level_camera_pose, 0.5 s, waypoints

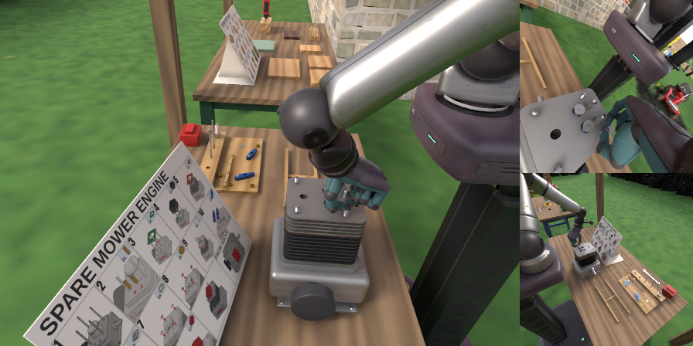R 164 403 450, 0 100 0, 90 0 43, 3, tips 19 33 107, 19 58 107, 7 45 63, -10 43 56, -22 42 51. Base. Camera 628, 1 59 81, 100 -3 0
R541601362500600500590500543003t500500500i500500500m500500500r500500500l500500500 B500500500

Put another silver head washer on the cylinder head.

R541604362500600500590500543000t500506497i501494496m500500501l501500500
